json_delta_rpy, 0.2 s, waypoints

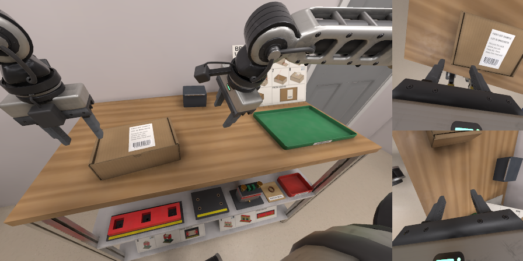R 396 -227 1020, 43 -2 -90, 90 -5 44, 60. L 452 126 1007, 15 -1 -99, -6 -100 0, 60. Base. Head -22 40. Camera 119 -32 1233, 71 -29 -64, -38 -93 0

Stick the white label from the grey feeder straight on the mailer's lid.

{"right": {"position": {"x": 0.2, "y": -0.2, "z": -0.5}, "rotation": {"roll": -0.2, "pitch": -0.4, "yaw": 0.0}}, "left": {"position": {"x": -1.3, "y": 51.1, "z": 10.9}, "rotation": {"roll": -0.2, "pitch": -3.2, "yaw": 0.0}}, "base": {"forward": 0.1, "left": 0.0, "turn_left": 0.0}, "head": {"pan": 0.1, "tilt": 0.0}}
